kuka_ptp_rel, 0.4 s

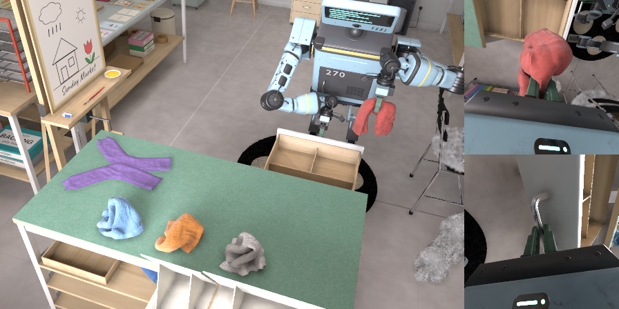R joints 79 16 -118 127 -3 -112 25, 308 -53 717, 71 -1 -70, 70 1 71, 10. L joints 130 40 -80 112 105 -103 -19, 445 163 1048, 1 1 -100, -100 7 -1, 10. Torso joints 387. Base. Camera 2123 35 2019, -75 -22 -63, -32 95 4

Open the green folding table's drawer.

R: GRIP(31.4)
L: GRIP(5.5)
